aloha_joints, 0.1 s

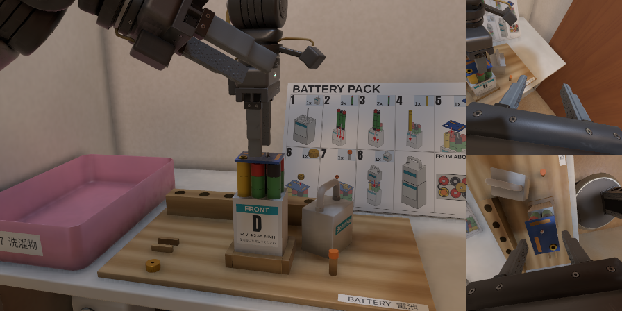R joints 87 37 -114 112 -66 -12 84, 444 -257 1016, 0 1 -100, -98 19 0, 60. L joints 26 -7 -79 120 -21 -72 58, 252 -249 1149, 28 -82 -50, -87 -44 22, 60. Torso joints 945. Camera -197 -267 1178, 96 8 -27, 7 -100 -4
[0.447, -0.126, -1.372, 2.096, -0.360, -1.252, 1.018, 0.55, 1.511, 0.642, -1.996, 1.959, -1.148, -0.213, 1.469, 0.55, 0.945]

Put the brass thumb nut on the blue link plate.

[0.445, -0.125, -1.367, 2.097, -0.367, -1.251, 1.019, 0.55, 1.551, 0.607, -1.983, 2.001, -1.180, -0.184, 1.365, 0.55, 0.945]
